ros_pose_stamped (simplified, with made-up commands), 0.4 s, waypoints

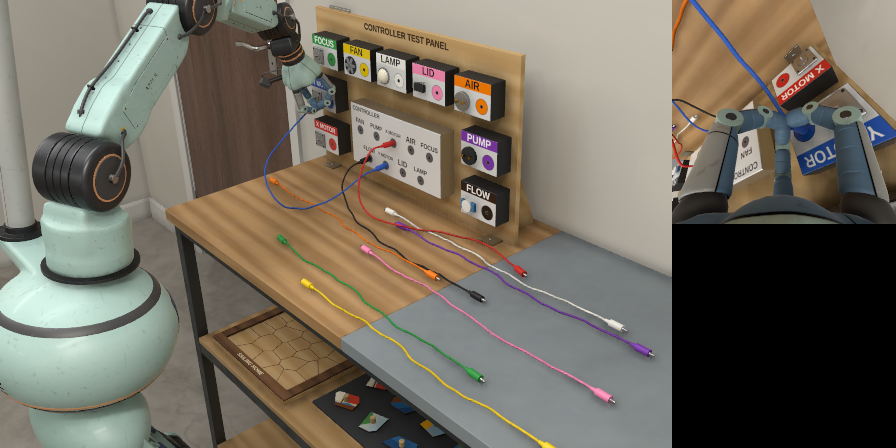R 664 274 180, 39 -1 -92, 88 30 37, 0, tips 0 -3 131, 9 5 131, -7 2 131. Base. Camera -430 -1259 828, 53 72 -45, 79 -62 -7
pose: {position: {x: 0.6640, y: 0.2741, z: 0.1802}, orientation: {x: 0.579, y: 0.790, z: 0.116, w: 0.164}}
gripper: {position: 0.0000}
thumb: {thumb_x: 0.0000, thumb_y: -0.0030, thumb_z: 0.1310}
index: {index_x: 0.0094, index_y: 0.0051, index_z: 0.1309}
middle: {middle_x: -0.0071, middle_y: 0.0022, middle_z: 0.1308}
base: {forward: 0.0000, left: 0.0000, turn_left: 0.000}

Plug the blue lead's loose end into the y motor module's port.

pose: {position: {x: 0.6568, y: 0.2737, z: 0.1881}, orientation: {x: 0.580, y: 0.789, z: 0.117, w: 0.164}}
gripper: {position: 0.0256}
thumb: {thumb_x: 0.0000, thumb_y: -0.0213, thumb_z: 0.1328}
index: {index_x: 0.0174, index_y: 0.0104, index_z: 0.1329}
middle: {middle_x: -0.0159, middle_y: 0.0094, middle_z: 0.1325}
base: {forward: -0.0007, left: -0.0002, turn_left: 0.000}
